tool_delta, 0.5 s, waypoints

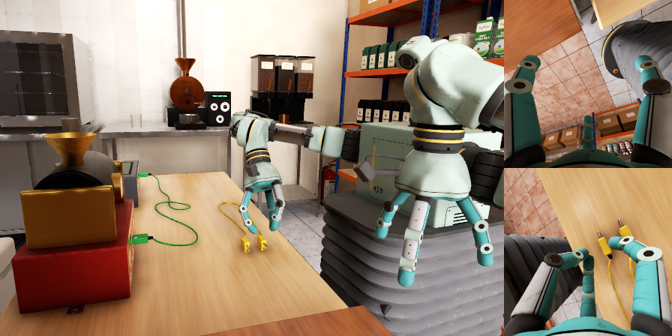R 51 306 752, 20 85 -50, -66 49 57, 23, tips 0 -7 146, 38 22 146, -6 5 147. L 246 222 450, 0 100 0, -36 0 93, 142, tips 0 82 147, 71 -41 147, -71 -41 147. Base. Camera 1209, 0 22 98, 100 -1 0

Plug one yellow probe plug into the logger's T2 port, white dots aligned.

R486503519500501501498t500501500i500500500m501499499 L500500500 B500500500
